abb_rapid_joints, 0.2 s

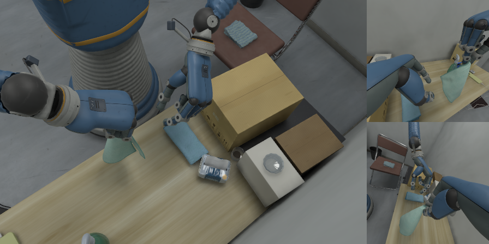R joints 92 59 102 97 -70 -70 -29, 661 -290 1085, 0 1 -100, 40 91 1, 0, tips 27 65 199, 31 89 201, 11 72 101, -19 69 90. L joints 103 29 63 108 44 26 -62, 660 -109 973, -12 -64 -76, -98 18 0, 19, tips 27 -44 198, 37 -106 200, 4 -70 120, -18 -65 106. Torso joints 262. Camera 1036 -417 1915, -30 32 -90, 61 79 7
T_ROB_R: MoveAbsJ [92.0,58.8,101.8,96.9,-70.0,-69.7,-28.8], vmax, fine, tool0;
T_ROB_R: g_MoveTo 0.0;
T_ROB_R: Set_thumb [26.7,64.8,199.0];
T_ROB_R: Set_index [30.9,88.6,201.2];
T_ROB_R: Set_middle [10.9,71.8,101.4];
T_ROB_R: Set_ring [-18.6,69.2,90.0];
T_ROB_L: MoveAbsJ [103.2,28.5,62.7,108.1,44.3,25.6,-62.0], vmax, fine, tool0;
T_ROB_L: g_MoveTo 18.7;
T_ROB_L: Set_thumb [26.6,-43.5,197.9];
T_ROB_L: Set_index [36.7,-105.9,200.1];
T_ROB_L: Set_middle [3.6,-70.3,119.7];
T_ROB_L: Set_ring [-18.4,-64.9,106.5];
Set_torso [261.7];

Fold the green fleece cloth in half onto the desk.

T_ROB_R: MoveAbsJ [91.0,56.9,103.1,93.5,-66.7,-73.4,-37.6], vmax, fine, tool0;
T_ROB_R: Set_thumb [28.4,86.2,191.7];
T_ROB_R: Set_index [33.9,66.8,193.4];
T_ROB_R: Set_middle [11.0,71.6,101.5];
T_ROB_R: Set_ring [-18.6,69.3,90.1];
T_ROB_L: MoveAbsJ [104.6,27.0,60.3,105.7,47.5,20.8,-64.7], vmax, fine, tool0;
T_ROB_L: g_MoveTo 18.8;
T_ROB_L: Set_thumb [26.4,-43.5,197.5];
T_ROB_L: Set_index [37.7,-105.9,200.1];
T_ROB_L: Set_middle [1.6,-70.3,119.7];
T_ROB_L: Set_ring [-18.4,-64.9,106.6];
Set_torso [260.5];
